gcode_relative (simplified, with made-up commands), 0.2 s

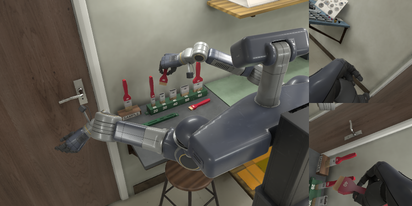R 641 31 276, 56 -2 -83, 43 86 27, 4, tips 16 33 124, 16 60 126, 7 44 68, -10 41 60, -21 40 54. L 577 606 119, 58 68 -44, 77 -63 4, 18, tips 15 -24 125, 16 -70 126, 6 -44 74, -10 -40 66, -21 -39 59. Base. Camera -401 527 959, 74 -30 -60, -42 -90 -7

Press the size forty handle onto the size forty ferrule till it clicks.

T1 G91 G1 X17.2 Y-20.0 Z-9.1 A-4.5 B-4.5 C5.0 S0.0
T1 M100 (thumb) 0.0 -0.9 1.0
T1 M100 (index) 0.0 1.0 1.0
T2 G91 G1 X0.0 Y0.0 Z0.0 A0.0 B0.0 C0.0 S17.5
